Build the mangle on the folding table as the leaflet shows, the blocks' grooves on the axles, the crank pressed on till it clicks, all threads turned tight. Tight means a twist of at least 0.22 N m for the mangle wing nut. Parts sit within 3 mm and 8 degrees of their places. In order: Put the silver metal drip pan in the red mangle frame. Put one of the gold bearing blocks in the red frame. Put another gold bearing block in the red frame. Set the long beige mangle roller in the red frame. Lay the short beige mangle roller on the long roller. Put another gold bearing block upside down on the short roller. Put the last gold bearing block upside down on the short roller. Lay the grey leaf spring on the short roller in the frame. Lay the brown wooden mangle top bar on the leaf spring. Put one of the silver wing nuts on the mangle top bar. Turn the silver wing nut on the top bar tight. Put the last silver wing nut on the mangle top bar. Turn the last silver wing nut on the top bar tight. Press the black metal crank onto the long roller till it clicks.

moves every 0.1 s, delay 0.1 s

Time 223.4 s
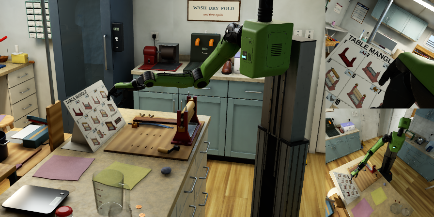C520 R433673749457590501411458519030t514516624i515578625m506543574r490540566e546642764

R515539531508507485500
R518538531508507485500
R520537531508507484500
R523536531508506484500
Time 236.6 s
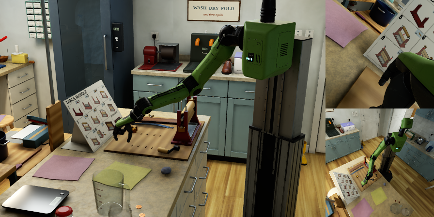C520 R444709714494600503404493525029t515516624i515577625m506543574r490540566e535645742

R506503518493518501500
R507503518494518501500
R507502518494518501500
R506501518494518502500
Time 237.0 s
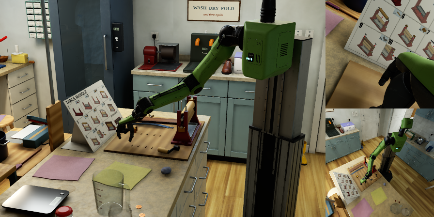C520 R447710721492600494414496551029t515516624i515577625m506543574r490540566e537645746

R506501519495518502500
R506500519495519502500
R506500519495519503500
R505499520496518504500
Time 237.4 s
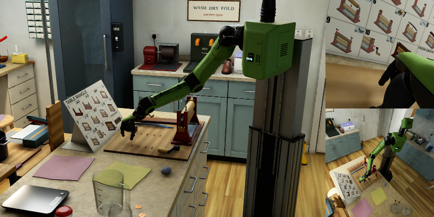C520 R450711729486598489431498572029t515516624i515577625m506543574r490540566e538644750

R504497520496518504500
R504496520497518505500
R504494520497518506500
R503493521497518506500
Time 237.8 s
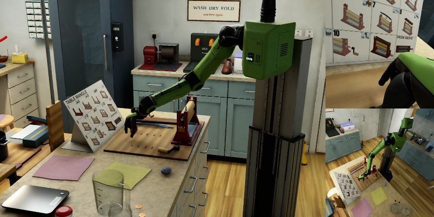C520 R451709737476597489452499588029t515516624i515577625m506543574r490540566e538642754

R502492521498518507500
R503492521498517507500
R504492521498517507500
R506493522499518507500
